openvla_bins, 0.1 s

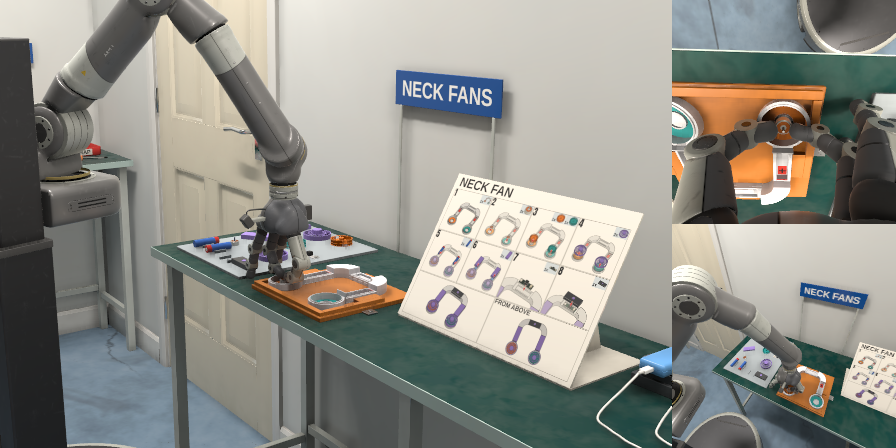R -108 115 1831, 0 97 24, -56 -20 80, 14, tips 0 -20 158, 30 95 177, 0 17 161, -30 95 177. Camera 1378, 1 -97 -24

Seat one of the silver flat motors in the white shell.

128 128 128 128 128 128 21 128 125 129 128 128 128 128 132 130 128 128 128
